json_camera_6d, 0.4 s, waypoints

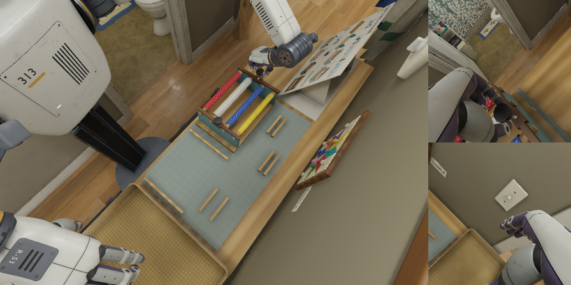R -172 160 333, 2 37 93, 90 41 -18, 96, tips 15 -12 123, 21 106 124, 4 106 125, -13 107 122, -28 104 102. L 174 -267 790, 1 36 93, 56 77 -31, 13, tips 14 -29 124, 15 -68 125, 7 -45 63, -10 -43 56, -22 -42 51. Base. Camera 802, -2 -37 -93
{"right": {"position": [-0.172, 0.160, 0.333], "rotation": [0.444, -0.836, 0.322, 0.896, 0.408, -0.176], "gripper": 0.096, "thumb": [0.015, -0.012, 0.123], "index": [0.021, 0.106, 0.124], "middle": [0.004, 0.106, 0.125], "ring": [-0.013, 0.107, 0.122], "little": [-0.028, 0.104, 0.102]}, "left": {"position": [0.174, -0.267, 0.790], "rotation": [0.827, -0.528, 0.194, 0.562, 0.768, -0.307], "gripper": 0.013, "thumb": [0.014, -0.029, 0.124], "index": [0.015, -0.068, 0.125], "middle": [0.007, -0.045, 0.063], "ring": [-0.010, -0.043, 0.056], "little": [-0.022, -0.042, 0.051]}, "base": [0.000, 0.000, 0.000]}

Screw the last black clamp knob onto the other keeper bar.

{"right": {"position": [-0.172, 0.160, 0.333], "rotation": [0.444, -0.836, 0.322, 0.896, 0.407, -0.177], "gripper": 0.096, "thumb": [0.015, -0.012, 0.123], "index": [0.021, 0.106, 0.124], "middle": [0.004, 0.106, 0.125], "ring": [-0.013, 0.107, 0.122], "little": [-0.028, 0.104, 0.102]}, "left": {"position": [0.176, -0.266, 0.793], "rotation": [0.827, -0.529, 0.191, 0.562, 0.767, -0.309], "gripper": 0.000, "thumb": [0.016, -0.039, 0.121], "index": [0.016, -0.056, 0.122], "middle": [0.007, -0.044, 0.063], "ring": [-0.010, -0.043, 0.056], "little": [-0.021, -0.042, 0.051]}, "base": [0.000, 0.000, 0.000]}
